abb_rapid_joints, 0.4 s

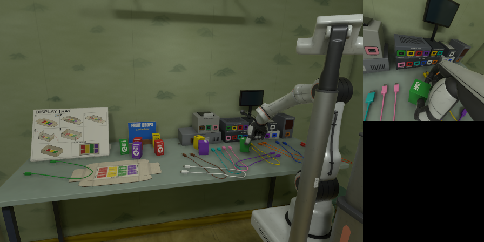R joints 1 -4 123 -34 27 59, 623 -14 883, 21 25 -95, 77 -64 0, 25, tips 22 32 159, 24 95 156, 9 61 99, -14 57 88, -30 57 79. Torso joints 344. Base. Camera -563 670 1391, 94 -21 -27, -21 -98 1
MoveAbsJ [1.1,-3.6,122.8,-33.5,26.8,59.3], vmax, fine, tool0;
g_MoveTo 25.2;
Set_thumb [22.3,31.6,158.6];
Set_index [24.2,95.2,156.0];
Set_middle [9.2,61.0,98.5];
Set_ring [-14.2,57.3,88.1];
Set_little [-29.9,56.7,79.3];
Set_torso [344.2];
Set_base [0.0,0.0,0.0];

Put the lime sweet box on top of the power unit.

MoveAbsJ [1.2,-7.3,116.8,-28.9,37.2,48.2], vmax, fine, tool0;
g_MoveTo 10.5;
Set_thumb [23.3,38.1,155.7];
Set_index [25.1,89.5,154.2];
Set_middle [9.2,60.8,93.0];
Set_ring [-14.1,58.5,82.5];
Set_little [-29.9,58.0,75.0];
Set_base [0.0,0.2,0.0];
